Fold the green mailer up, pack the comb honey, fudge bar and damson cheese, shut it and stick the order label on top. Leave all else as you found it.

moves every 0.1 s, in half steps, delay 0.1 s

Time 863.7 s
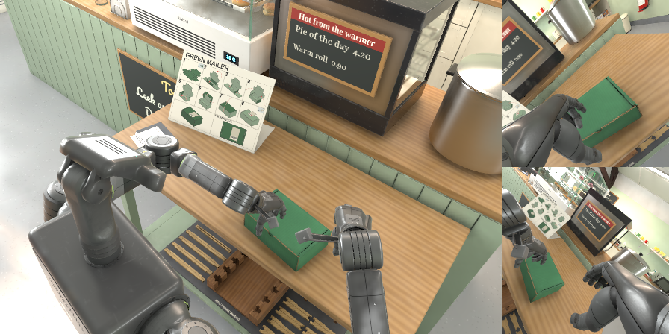C544 R557692393505597525518474595062t515508624i521585625m504585625r487585622l473588609e556694293 L523738437504600504428505431061t515502625i518403626m505449603r488446607l476438605e442703468

Lm500503491r501503481l501506470
Li500499500m500500495l500500489
Ll501500498
Lm500499498r500499496l500499497
Ll500499497
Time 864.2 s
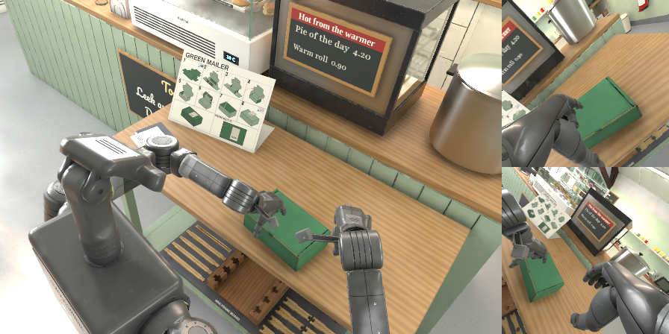C544 R557692393505597525518474595062t515508624i521585625m504585625r487585622l473588609e556694293 L523738437504600504428505431072t515512623i515394624m506457575r490460570l479462563e442703468

Lr500500498 B498504501
Lr500500499 B495513503
R494496501500500500500 B490524506
R487494505 B485535509
B481545512
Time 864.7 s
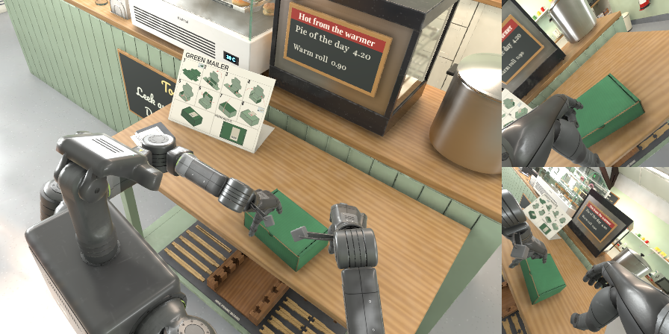C544 R553692396504597526517474595062t515508624i521585625m504585625r487585622l473588609e552694296 L518738439503600504428505430072t515512623i515394624m506456574r490460566l479461560e435703471

B477552514
B475556515
B474560516
B474560516
B475558516
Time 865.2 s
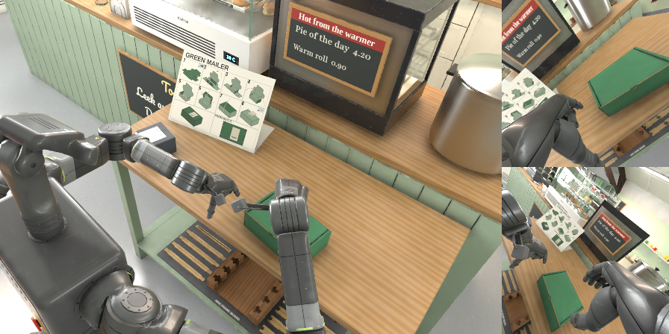C544 R521692414503597526512474596062t515508624i521585625m504585625r487585622l473588609e527694313 L484738455504600504432505427072t515512623i515394624m506456574r490460566l479461560e401703482

B477555515
B479548513
B482540511
B487530508
B492519505
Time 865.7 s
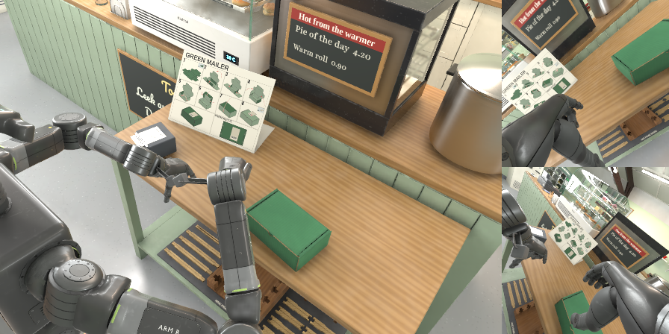C544 R490692430502597526507474596062t515508624i521585625m504585625r487585622l473588609e501694329 L451738469504600504436505423072t515512623i515394624m506456574r490460566l479461560e368703491

B497508502
hold
hold
hold
hold
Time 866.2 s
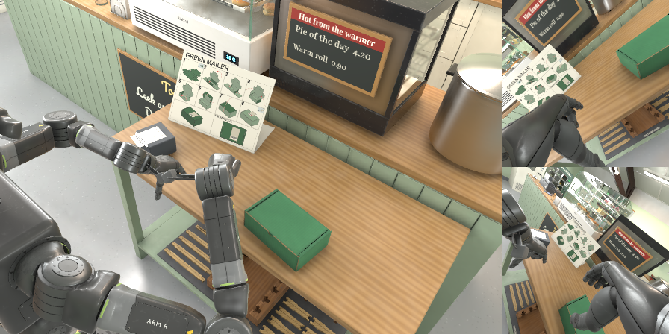C544 R486692432502597526507474596062t515508624i521585625m504585625r487585622l473588609e496694332 L446738471503600504437505423072t515512623i515394624m506456575r490460566l479461560e362703492

hold
hold
hold
hold
hold
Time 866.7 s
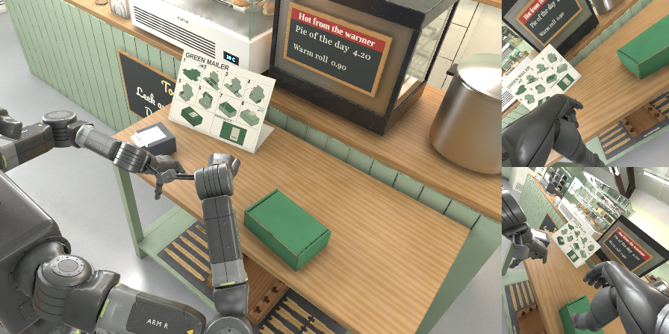C544 R485692432502597526506474596062t515508624i521585625m504585625r487585622l473588609e496694332 L445738471503600504437505423072t515512623i515394624m506456574r490460566l479461560e361703492

hold
L464496527510502490500t500490502i500505502
L433494556519506479500t500484502i500511502
L416492571524508472500t500485501i500511501
L416492571526508473500t500490500i500512500e362500525
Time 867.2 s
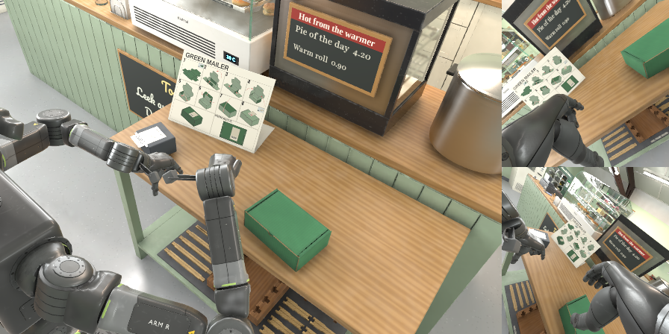C544 R486692432502597526507474596062t515508624i521585625m504585625r487585622l473588609e496694332 L440738476510599510436514424060t515503625i515400626m506456575r490460566l479461560e352703495

L417494569526508473500t500491500i500510500e359496512
L419496567524508474500t500488500i500511500e355494499
L419496569524506474500t500489500i500511500e352492486
L419494569526506473500t500491500i500511500e357488473
L419494569526508473500t500491500i500512500
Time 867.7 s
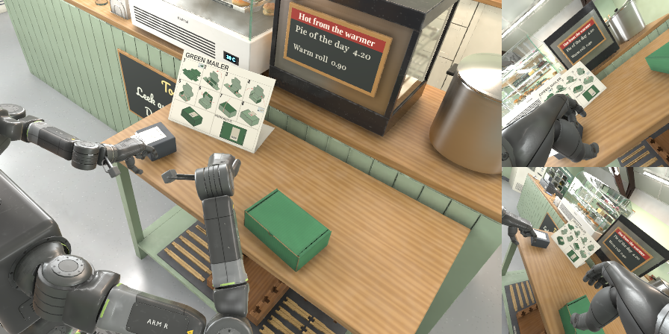C544 R485692432502597526507474596062t515508624i521585625m504585625r487585622l473588609e496694332 L420736495534589530438545435032t515485625i515419626m506456575r490460566l479461560e316702497

L418496571524508472500t500492500i500506500
L420496571524508472500t500497500i500505500
L420496571526508473500t500498499i500505499
L422496570526508475500t501490497i501514497m500500498r500500498l500500498
L420496571526506475500t500499500i500501500m501500500r499500500l501500500
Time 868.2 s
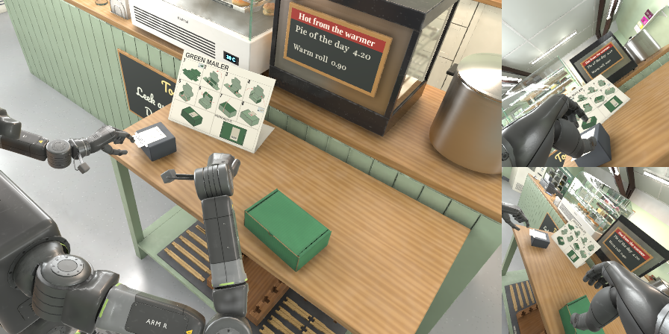C544 R485692432502597526506474596062t515508624i521585625m504585625r487585622l473588609e496694332 L400734513555570545448571452018t515476625i515431626m506456574r490460566l479461560e285697486

L422496570526506473500m500500501r500500501
L430498565524508474500i499494501m500500501r500500501l500500501
L455498540516506483500
L485498515
hold
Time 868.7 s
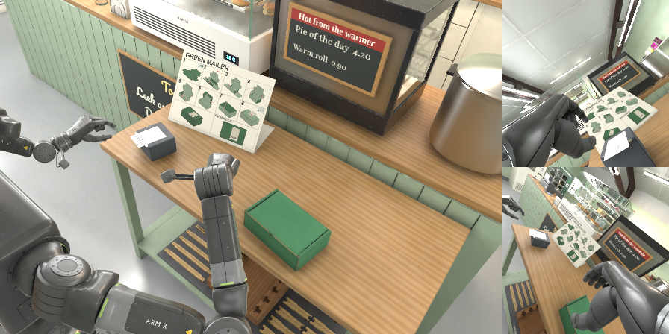C544 R485692432502597526506474596062t515508624i521585625m504585625r487585622l473588609e496694332 L382733530570548553462588471016t515475625i515432625m506456575r490460566l479461560e276693479

hold
hold
hold
L500498498
L502498498
L502498498
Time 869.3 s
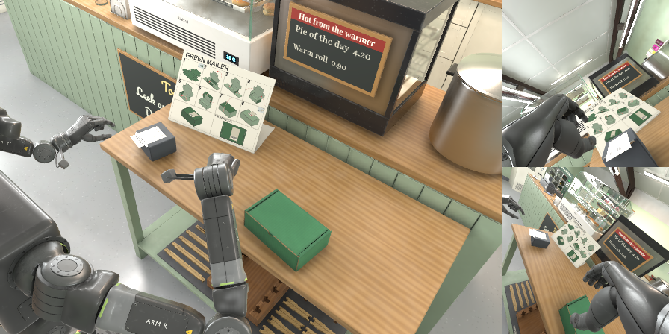C544 R485692432502597526506474596062t515508624i521585625m504585625r487585622l473588609e496694332 L382733530570547554463588472016t515475625i515432625m506456575r490460566l478461560e276693479

hold
hold
L511534506e520516514
L522570515e538544522
L531590519500502500500e549562522
L531588521e551562519
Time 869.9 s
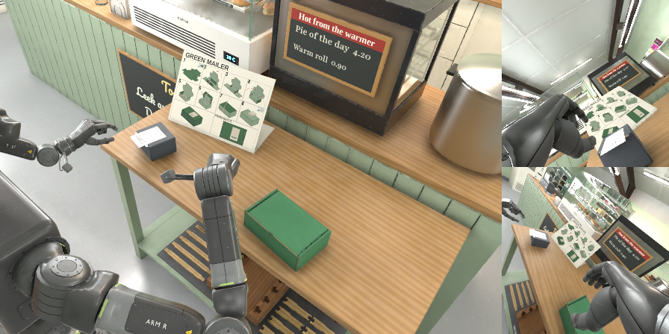C544 R485692432502597526506474596062t515508624i521585625m504585625r487585622l473588609e496694332 L385740531570547554463588472016t515475625i515432625m506456574r490460566l478461560e280697482

L536568524
L543542529
L541520529
L536504526
L528498522
